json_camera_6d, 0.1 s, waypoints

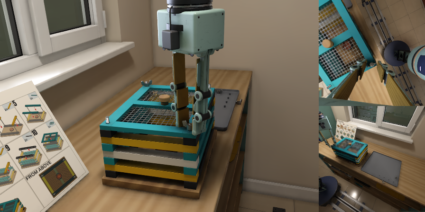R 71 30 697, 4 93 37, 59 27 -76, 44. Base. Camera 492, -5 -93 -37
{"arm": {"position": [0.071, 0.030, 0.697], "rotation": [0.804, -0.254, 0.538, 0.593, 0.274, -0.757], "gripper": 0.044}, "base": [0.000, 0.000, 0.000]}

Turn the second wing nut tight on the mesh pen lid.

{"arm": {"position": [0.071, 0.030, 0.698], "rotation": [0.421, -0.353, 0.836, 0.906, 0.120, -0.406], "gripper": 0.044}, "base": [0.000, 0.000, 0.000]}
